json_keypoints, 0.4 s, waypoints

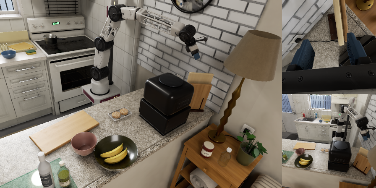R 886 308 475, 32 46 -83, 82 -58 -1, 64. Camera 1626 -941 987, -59 59 -55, 64 76 12
{"arm": {"points": [848.2, 252.9, 574.3, 851.9, 332.7, 475.4, 920.5, 284.2, 474.5]}}

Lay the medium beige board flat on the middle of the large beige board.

{"arm": {"points": [896.3, 274.2, 504.9, 899.6, 353.2, 405.4, 968.6, 305.3, 405.0]}}
